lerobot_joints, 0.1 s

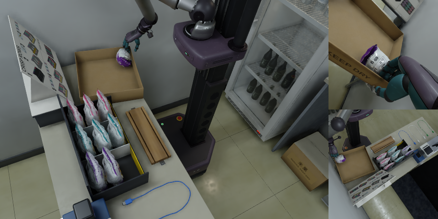R joints 46 77 -33 106 -58 -63 20, 257 -363 905, -1 -6 -100, 99 -15 0, 25, tips 15 26 125, 21 67 125, 4 67 125, -12 68 122, -28 70 109. Torso joints 918. Base. Camera 683 838 1896, -32 -55 -77, -90 42 8
{"j1.pos": 45.6, "j2.pos": 77.5, "j3.pos": -33.1, "j4.pos": 106.5, "j5.pos": -57.6, "j6.pos": -63.0, "j7.pos": 19.9, "grip.pos": 26, "thumb_x.pos": 15.2, "thumb_y.pos": 26.5, "thumb_z.pos": 124.6, "index_x.pos": 21.0, "index_y.pos": 66.8, "index_z.pos": 125.0, "middle_x.pos": 4.0, "middle_y.pos": 66.8, "middle_z.pos": 124.5, "ring_x.pos": -12.4, "ring_y.pos": 68.1, "ring_z.pos": 121.5, "little_x.pos": -27.8, "little_y.pos": 70.3, "little_z.pos": 109.4, "t1.pos": 917.9, "forward.pos": 0.0, "left.pos": 0.0, "turn_left.pos": 0.0}

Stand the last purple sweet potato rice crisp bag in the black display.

{"j1.pos": 45.6, "j2.pos": 77.6, "j3.pos": -33.0, "j4.pos": 106.4, "j5.pos": -57.5, "j6.pos": -62.8, "j7.pos": 19.8, "grip.pos": 26, "thumb_x.pos": 15.2, "thumb_y.pos": 29.3, "thumb_z.pos": 124.6, "index_x.pos": 21.0, "index_y.pos": 64.9, "index_z.pos": 125.6, "middle_x.pos": 4.0, "middle_y.pos": 65.4, "middle_z.pos": 125.6, "ring_x.pos": -12.4, "ring_y.pos": 65.5, "ring_z.pos": 121.5, "little_x.pos": -27.8, "little_y.pos": 67.7, "little_z.pos": 109.4, "t1.pos": 917.6, "forward.pos": -0.1, "left.pos": 0.0, "turn_left.pos": 0.0}
